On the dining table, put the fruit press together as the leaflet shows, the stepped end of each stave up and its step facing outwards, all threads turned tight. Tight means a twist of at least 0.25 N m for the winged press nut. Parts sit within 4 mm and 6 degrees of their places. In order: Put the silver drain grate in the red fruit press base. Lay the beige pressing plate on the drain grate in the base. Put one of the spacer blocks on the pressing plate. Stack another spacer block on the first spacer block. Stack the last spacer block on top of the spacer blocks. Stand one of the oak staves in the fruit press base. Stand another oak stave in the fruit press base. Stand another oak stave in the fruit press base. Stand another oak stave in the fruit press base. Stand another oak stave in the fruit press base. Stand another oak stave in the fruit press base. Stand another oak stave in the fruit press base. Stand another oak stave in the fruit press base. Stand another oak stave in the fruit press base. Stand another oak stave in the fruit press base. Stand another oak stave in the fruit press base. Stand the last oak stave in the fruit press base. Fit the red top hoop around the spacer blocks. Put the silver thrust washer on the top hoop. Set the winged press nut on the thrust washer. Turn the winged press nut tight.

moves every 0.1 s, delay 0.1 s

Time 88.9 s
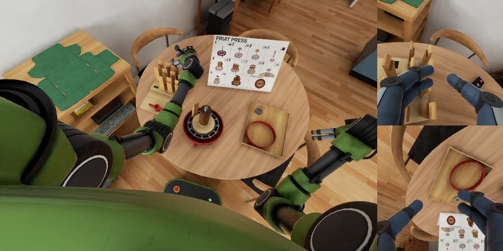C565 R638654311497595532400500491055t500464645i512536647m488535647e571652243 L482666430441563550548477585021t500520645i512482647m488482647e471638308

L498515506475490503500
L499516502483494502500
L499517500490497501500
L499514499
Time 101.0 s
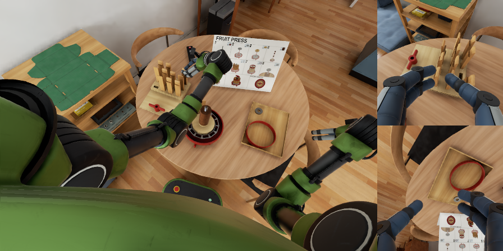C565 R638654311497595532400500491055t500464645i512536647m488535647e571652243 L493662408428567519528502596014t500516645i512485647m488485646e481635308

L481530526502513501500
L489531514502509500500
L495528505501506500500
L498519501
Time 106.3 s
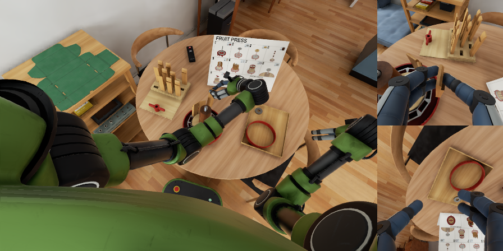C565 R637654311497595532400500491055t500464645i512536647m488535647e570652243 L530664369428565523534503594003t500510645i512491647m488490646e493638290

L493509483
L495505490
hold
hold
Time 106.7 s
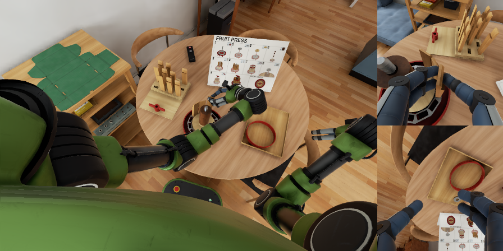C565 R638654311497595532400500491055t500464645i512536647m488535647e571652243 L528667364428565523533504594003t500510645i512491647m488490646e491640287

hold
hold
L498501500501498499500
L498504500
L498506500501497499500t500491496m500508497
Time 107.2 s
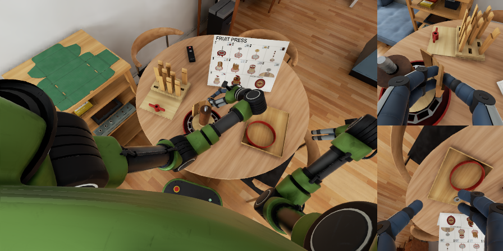C565 R637654311497595532400500491055t500464645i512536647m488535647e571652243 L528667364428566522532503595003t500510645i512491647m488490646e490640287

L499507499
L499506499
L499506499
L499506499
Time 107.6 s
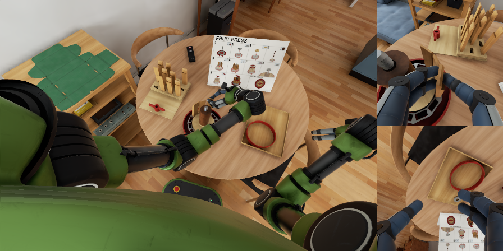C565 R637654311497595532400500491055t500464645i512536647m488535647e571652243 L528670364428566521530503595003t500510645i512491647m488489646e491640287

L499507499
L499507499
L499507499
L499506499
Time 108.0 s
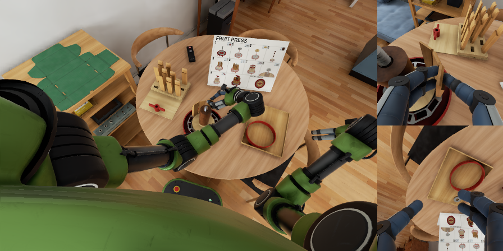C565 R637654311497595532400500491055t500464645i512536647m488535647e571652243 L528673364428566521530503595003t500510645i512491647m488490646e491640287

L499506499
L498506500
L498506500
L498506500
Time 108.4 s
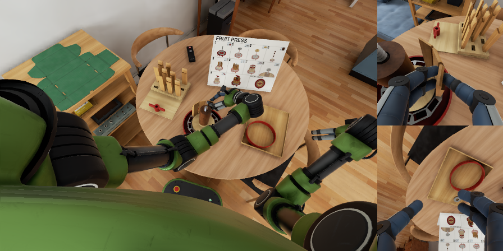C565 R637654311497595532400500491055t500464645i512536647m488535647e571652243 L528675364428566521530502595003t500510645i512491647m488490646e490640287

L499505499
hold
hold
hold
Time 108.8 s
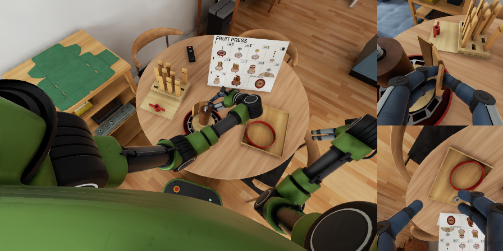C565 R637654311497595532400500491055t500464645i512536647m488535647e571652243 L528676364428566521530502595003t500510644i512491647m488489646e490640287

hold
L499501500t500495498i500505498m500505498
Lt500500501i500501500m500501500
Lt500501500i500498500m500498500
Lt500503500i500497500m500497500
L498499499t500503499i500497500m500497500
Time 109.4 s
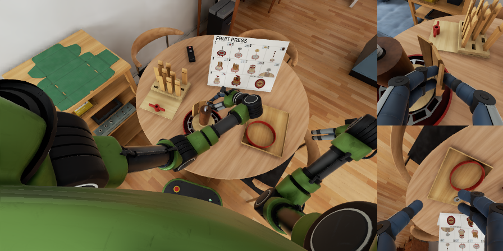C565 R638654311497595532400500491055t500464645i512536647m488535647e571652243 L528676364428566521530502595006t500512645i512489647m488488646e491640287

L498496499
L499489499i500497500
L499481499t500501501
L499470500t500502501m500499500
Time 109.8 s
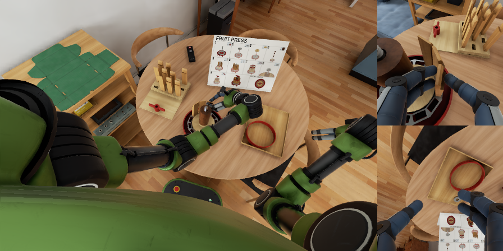C565 R637654311497595532400500491055t500464645i512536647m488535647e571652243 L528675364428566521530502595012t500515644i512486647m488486646e490640287

L496462501
L485458509500501500500i500499500
L473458518
L460463527500502501500
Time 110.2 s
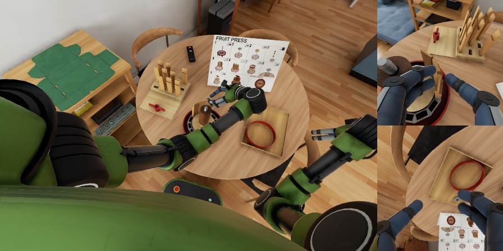C565 R638654311497595532400500491055t500464645i512536647m488535647e571652243 L526663365428566522531502595014t500516645i512485647m488485646e489641288

L453468533501502501500
L449476536
L447481537501502500500
L446488538
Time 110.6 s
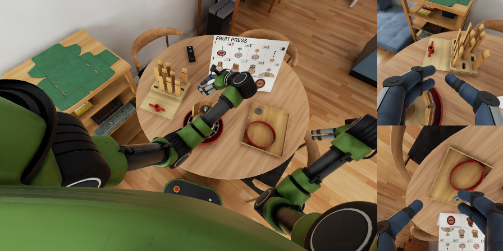C565 R637654311497595532400500491055t500464645i512536647m488535647e571652243 L513653375428566523533502594014t500516645i512484647m488485646e485642291

L445493538501502500500
L445498539501502500500
L445503538501502500500
L445509538501502500500
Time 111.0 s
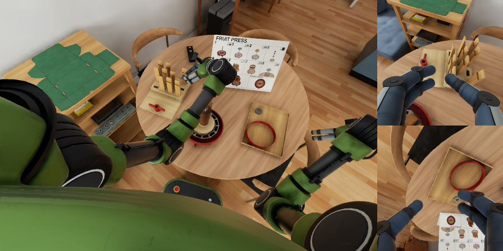C565 R638654311497595532400500491055t500464645i512536647m488535647e571652243 L493650389429566525535502594015t500516645i512484647m488485646e476643295

L446514537501502500500
L447519537501503500500
L450523535
L453527533501503500500
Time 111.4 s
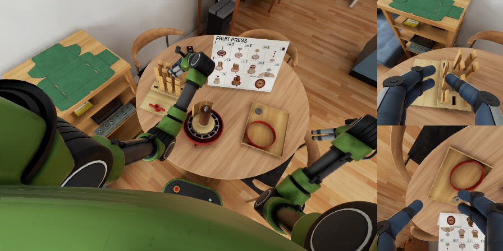C565 R638654311497595532400500491055t500464645i512536647m488535647e571652243 L475655402429565527537501593015t500516645i512484647m488485646e469644298

L458530529
L465532524501502499500
L473532517
L484530510
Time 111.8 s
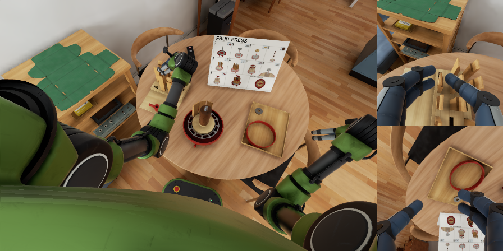C565 R638654311497595532400500491055t500464645i512536647m488535647e571652243 L462666412430566529539501592015t500516645i512484647m488485646e464644300

L492526504
L497517501
hold
L500502499500501500500
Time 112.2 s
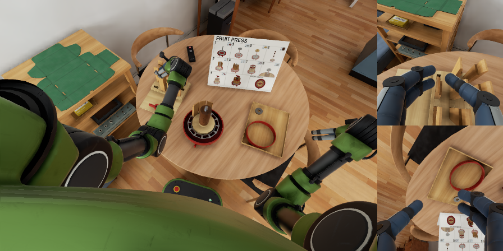C565 R638654311497595532400500491055t500464645i512536647m488535647e571652243 L459674414431566529539500592015t500516645i512484647m488485646e463644300

hold
hold
hold
hold
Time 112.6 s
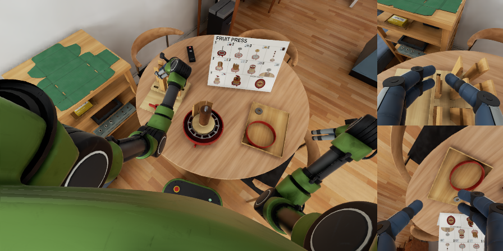C565 R638654311497595532400500491055t500464645i512536647m488535647e571652243 L459674414431566530540500592015t500516645i512484647m488485646e463644300

hold
L500499499
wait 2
L500504498m500499500
L499508497501499500500
L499512497
L499513498
L500513498
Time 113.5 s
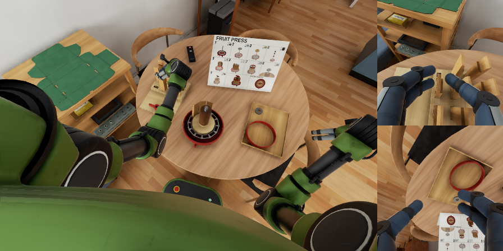C565 R638654311497595532400500491055t500464645i512536647m488535647e571652243 L459677414430565530539500592015t500516645i512484647m488484646e463645299

L500513499
L500513499
L499513500
L499513500
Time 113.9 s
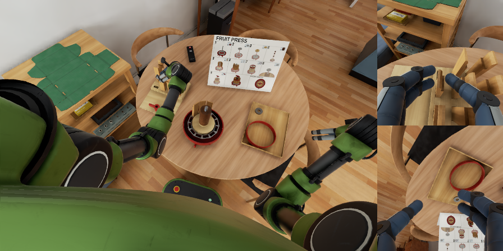C565 R638654311497595532400500491055t500464645i512536647m488535647e571652243 L459681414430565530539500592015t500516645i512484647m488484646e463645299

L500512500
L500508500
hold
hold
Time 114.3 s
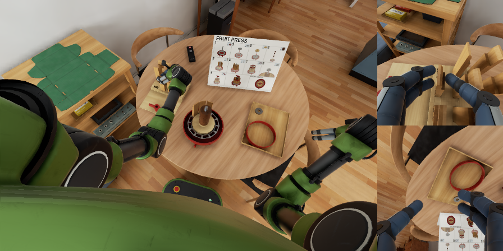C565 R638654311497595532400500491055t500464645i512536647m488535647e571652243 L460685414430565529539500592015t500516645i512484647m488484646e463645299

hold
L499500499t500496500i500505500m500504500
Lt500495500
Lt500495500i500505500m500504500
L499500499t500499500i500501500m500501500
